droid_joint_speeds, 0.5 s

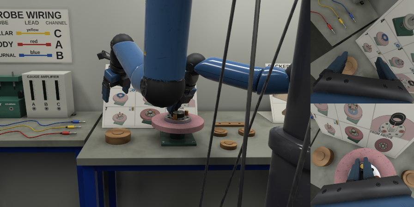R joints -43 6 94 -13 -68 -155, 484 94 114, 52 19 -83, 34 -94 -1, 12. L joints 12 -1 113 1 -78 -158, 530 311 173, 54 11 -84, 51 -83 22, 84. Torso joints 828. Base. Camera -420 346 379, 95 -19 -25, -20 -98 1

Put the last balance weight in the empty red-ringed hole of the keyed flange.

[0.00, 0.00, 0.00, 0.00, -0.01, 0.00, 0.71, 0.00, 0.00, 0.00, 0.00, 0.00, 0.00, 0.10, 0.000, 0.000, 0.000, 0.000]
